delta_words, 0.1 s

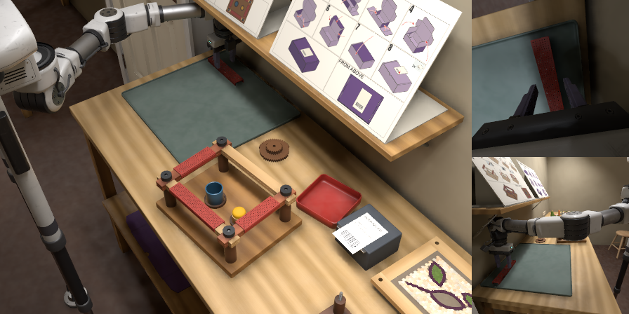R -90 1168 1651, -5 100 8, 83 0 55, 51. Base. Camera 2018, -3 70 71, 100 4 0

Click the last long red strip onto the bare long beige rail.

R down 9 near 1 tipaway 0 B500500500
